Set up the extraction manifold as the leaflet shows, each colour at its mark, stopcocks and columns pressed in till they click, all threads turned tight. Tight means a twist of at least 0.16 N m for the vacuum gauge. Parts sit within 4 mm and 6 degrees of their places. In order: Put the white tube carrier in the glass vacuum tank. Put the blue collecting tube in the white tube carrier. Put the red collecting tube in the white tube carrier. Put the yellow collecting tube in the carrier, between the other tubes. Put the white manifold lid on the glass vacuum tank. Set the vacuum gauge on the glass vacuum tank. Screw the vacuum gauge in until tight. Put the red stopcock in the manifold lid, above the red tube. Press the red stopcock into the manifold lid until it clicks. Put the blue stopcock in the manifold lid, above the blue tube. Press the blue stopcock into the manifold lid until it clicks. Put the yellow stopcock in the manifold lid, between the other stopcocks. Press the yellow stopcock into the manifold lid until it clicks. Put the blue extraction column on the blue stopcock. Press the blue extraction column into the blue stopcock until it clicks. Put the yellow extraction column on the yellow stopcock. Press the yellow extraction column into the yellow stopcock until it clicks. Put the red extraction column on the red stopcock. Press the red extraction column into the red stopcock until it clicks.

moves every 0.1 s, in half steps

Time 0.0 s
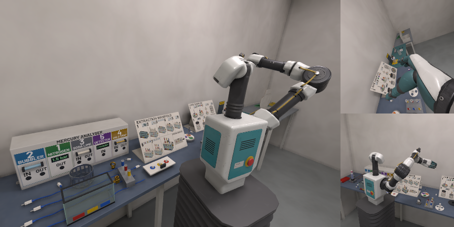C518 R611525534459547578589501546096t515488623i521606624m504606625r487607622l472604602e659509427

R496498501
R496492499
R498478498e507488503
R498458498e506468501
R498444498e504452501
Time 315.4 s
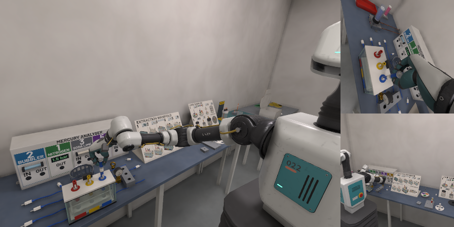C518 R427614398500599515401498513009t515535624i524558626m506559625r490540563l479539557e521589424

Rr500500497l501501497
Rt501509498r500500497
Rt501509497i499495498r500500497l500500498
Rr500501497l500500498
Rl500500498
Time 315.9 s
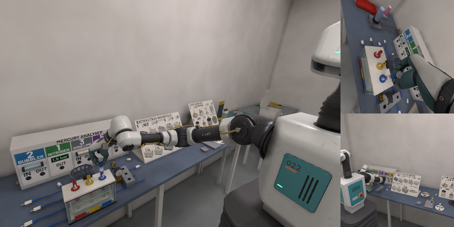C518 R427614398500599515401498513008t515535624i524558625m507559625r490541559l479539553e521589424

Rr500501498l500501498
hold
Rm499496499r499501498l500501499
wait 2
R504500499t501510497i498494498m500495498r500502499l500501499
R504502499t501507498i499496499m500496498r500501500
R504500499t500502500i500499500m500499500l501500500
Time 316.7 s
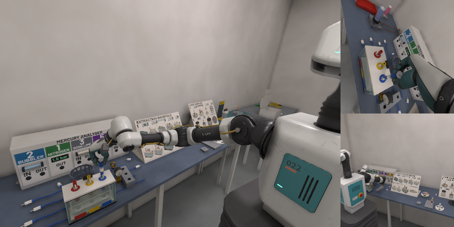C518 R427614398500599515401498513008t515535624i524557625m506559625r490543556l478542551e521589424

Rt500499500i500501500m500501500r500499500l500499501
Rt500497500i500503500m500504500r500499500
Rt500495500i500505500m500505500
Rt500491500i500511500m500509500r500500503l501500502
Rt500493500i500509500m500506500r500499504l501499505
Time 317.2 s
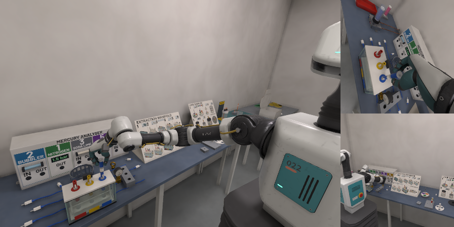C518 R428614398500599515401498513021t515529624i524564626m506565625r490542557l478541552e521589425

Ri499505500r500499507
Rl500500502
Rr500499504l500500502
Rr500500502
Rr500500502
Rl501500502
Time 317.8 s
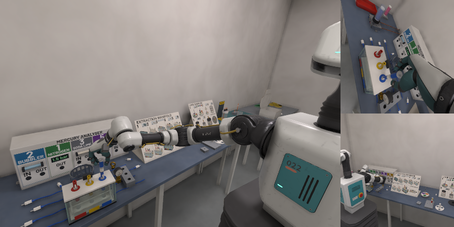C518 R428614398500599515401498513029t515525624i523569625m506569625r490540566l479540559e521589425

hold
hold
R502470498
R500442500t500499500i500501500m500502500
R494422511500502500500
R488420526500504498500
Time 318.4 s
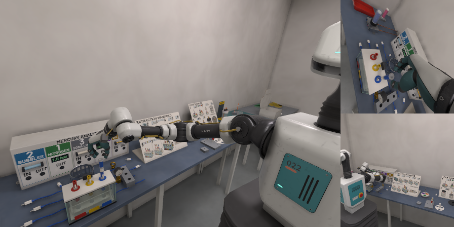C518 R427603400500599515401498514031t515524624i523570626m506570625r490540566l479540559e519584426

R481432544500506498500
R480450554500508498500
R483466547
R489476534500504500500
R497486517
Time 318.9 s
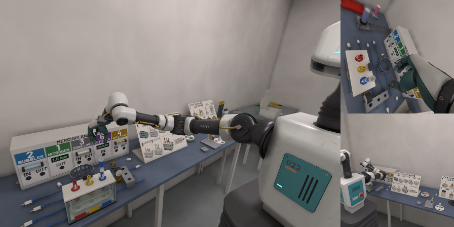C518 R422594411502599514402500519032t515524624i523570626m506571625r490540566l479540559e516575428

hold
R502496498
hold
hold
B500500498
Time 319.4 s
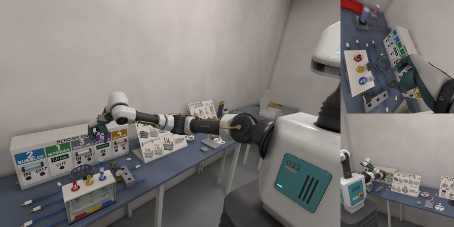C518 R422593412502599514402500519032t515524624i523570626m506571625r490540566l479540559e516575428

B501498491
B501496482
B502494472
B502492463
B503490455
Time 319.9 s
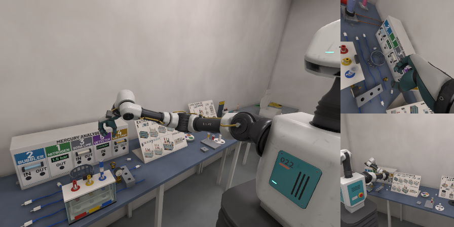C518 R429593429504599514404500528032t515524624i523570626m506571625r490540566l479540559e522575435

B503488447
B504487439
B504486433
B504485428
B504484425
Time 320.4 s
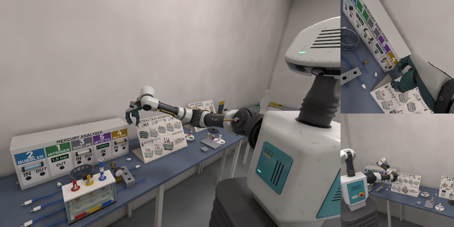C518 R452593472507599513414500551032t515524624i523570626m506571625r490540566l479540559e543575454

B505483420
B505483419
B505482417
B505482418
B505482419
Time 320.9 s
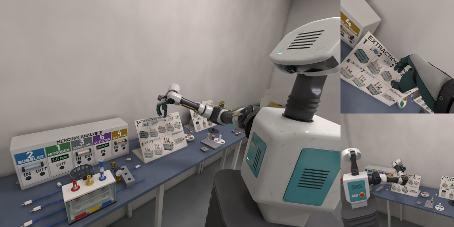C518 R495593515510599510433500574032t515524624i523570626m506571625r490540566l479540559e576575471

B504483422
B504484426
B504486431
B504487438
B503488443
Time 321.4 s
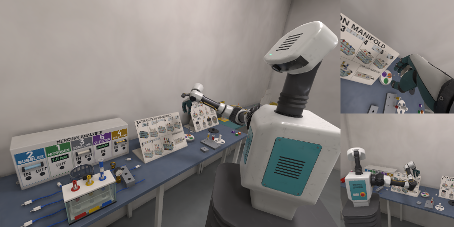C518 R541593540512599507454500589032t515524624i523570626m506571625r490540566l479540559e609575476

B503490451
B503491460
B502493468
B501495478
B501497487
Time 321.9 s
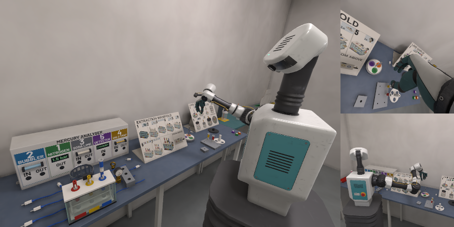C518 R565593548513599505466500594032t515524624i523570626m506571625r490540566l479540559e627575476

hold
hold
hold
hold
hold
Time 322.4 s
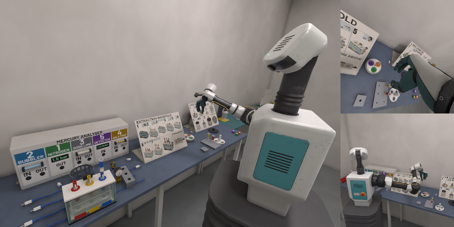C518 R566593548513599505466500594032t515524624i523570626m506571625r490540566l479540559e628575476

R514520514500506500500
R531544527500514498500
R544562537499520496500
R549570539499522496500
R553572538500524498500
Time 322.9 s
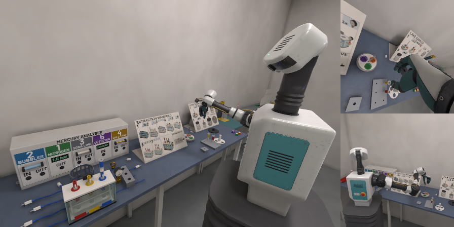C518 R575607556516599502480501598032t515524624i523570626m506571625r490540566l479540559e627579474

R556572536500524498500
R558572533502522498500
R557574529502520498500
R559576525502520500500
R558574521502520500500
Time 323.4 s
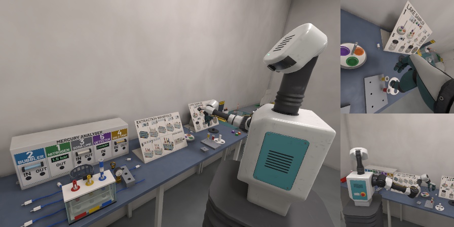C518 R591628565517599499500501600032t515524624i523570626m506571625r490540566l479540559e626586472

R540568512502514498500
R521562503502508498500
R506548497
R501534496
R499516496
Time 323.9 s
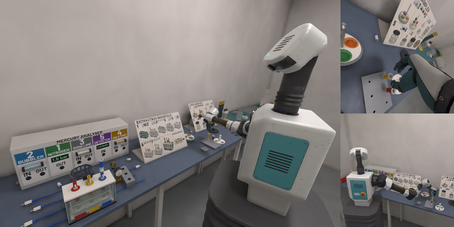C518 R595642566518598499505501600032t515524624i523570626m506571625r490540566l479540559e622593469

hold
R500496498
hold
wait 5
R501494496
hold
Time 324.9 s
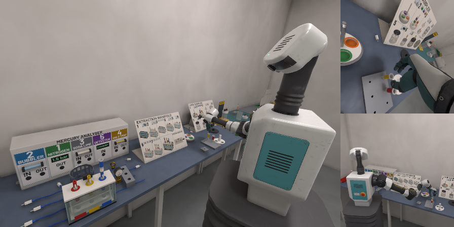C518 R595642566518598499505500600032t515524624i523570626m506571625r490540566l479540559e621593469

R501496496
hold
hold
hold
R502522498502500502500
R504548497t500505500i500495500m500495500
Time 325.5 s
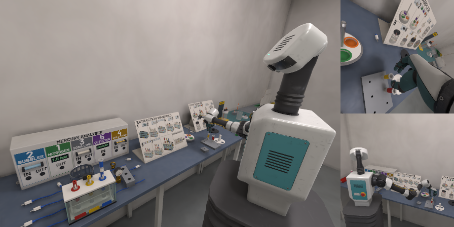C518 R595643567517598499505500600032t515524624i523570626m506571625r490540566l479540559e621594468

R501556496
R499540496t500505500i500494500m500495500
R499520496t500504500i500494500m500495500
R499504496t500504500i500494500m500495500
Rt500504500i500494500m500495500
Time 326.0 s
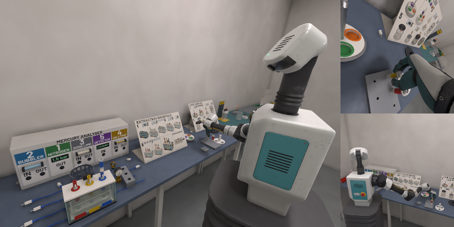C518 R595653566517599500505500600016t515531624i524561626m506562625r490540566l479540559e617598467

Rt500504500i500494500m500495500
Rt500504500i500494500m500495500
Rt500499500i500499500m500495500
Rt500505499i499497499m500499499
Rt501510497i499496498m500498498r500500498l500500498
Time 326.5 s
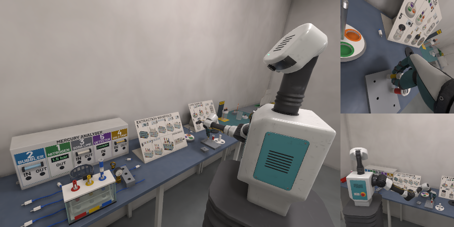C518 R595653566517599500505499600010t515532625i524556626m506557626r490540566l479540559e617598467

Rt501511497r500500497
Rt501510497i499495498m500496498r500500497l501500497
Ri499494498m500495498r500500497
Rr500500497l501501498
Rt501510497r500500497l500500498
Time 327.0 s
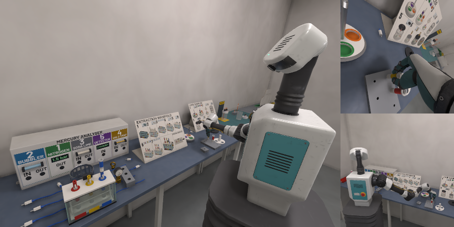C518 R595653566517599500505499600008t515534624i524556626m506558625r490540561l479540555e617598467

R500492498m500495498r500500497l500500498
R500484498l500500498
R499472496r500501497l500501498
R501462496t501511497m500494498l500501498
R501466496
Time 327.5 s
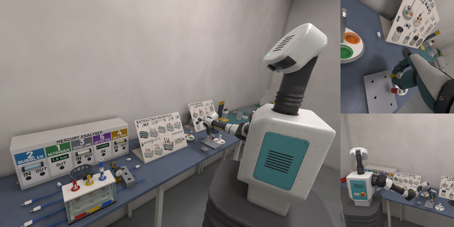C518 R595648566517599500505499600008t515534624i524556626m507558626r490541557l478541552e620596467

Rr500501499l500501499
Ri498494498m499494497
Rr499501499
Rt501512496r499501499
hold
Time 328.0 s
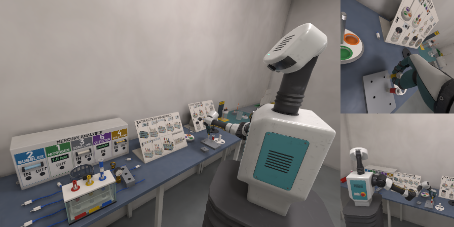C518 R595647566517599500505500600008t515534624i523556626m506558625r490542556l478542551e621596468

Ri499493498r500501499
hold
hold
R493464497
R485430494500498500500
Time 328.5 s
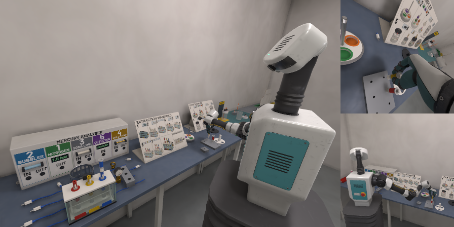C518 R594643566517599500505499600007t515534624i524555626m506558625r490543556l478542551e621595468

R464410488498492498500
R444408477496486499500
R434408468496484501500
R435408464498484500500
R437408459498484500500
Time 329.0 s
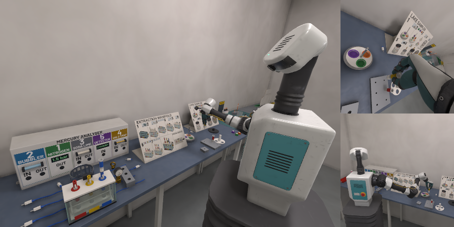C518 R580620560517598500492501600007t515534624i524555626m506558625r490543556l478542551e622588472

R440410457496482501500
R442408453498482502500
R443410450498482502500
R447412448498482502500
R454422451498482502500
